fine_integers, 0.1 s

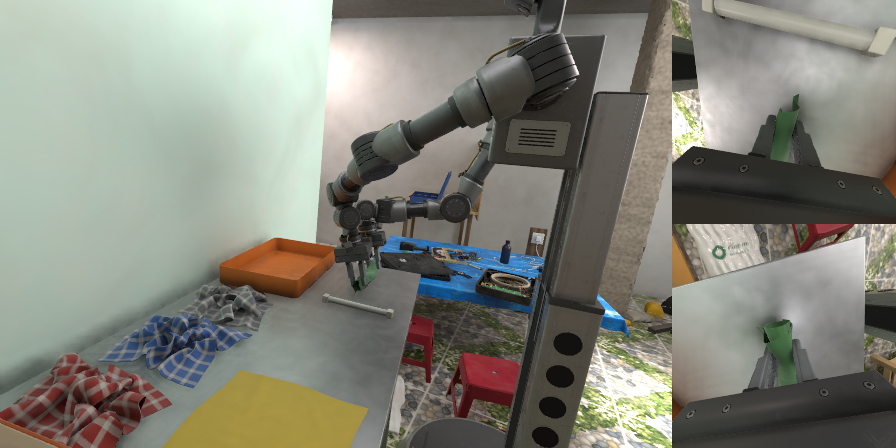R 453 -132 35, -27 0 -96, -96 -3 27, 23. L 449 53 36, -27 -2 -96, 96 3 -27, 24. Base. Camera 143 1082 452, 35 -91 -21, -92 -38 8
45278,-13174,3549,21099,-20375,-2881,2333,44941,5257,3612,-20457,-21129,3054,2410,0,0,0

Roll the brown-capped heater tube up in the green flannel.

45775,-13175,3279,21143,-20417,-2804,2099,45449,5305,3317,-20488,-21172,2913,2160,1,0,2
